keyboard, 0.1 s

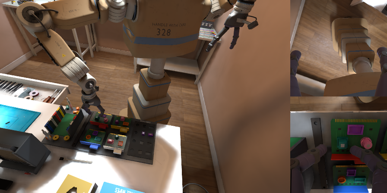R -211 623 433, 1 100 -1, 98 -1 -19, 39, tips 0 -28 145, 0 27 146. L 381 251 588, 0 100 0, -93 0 -38, 126, tips 0 75 146, 0 -74 147. Base. Camera 689, 8 72 69, 99 -11 0

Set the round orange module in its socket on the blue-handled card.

R> a16 r9 w8 e3
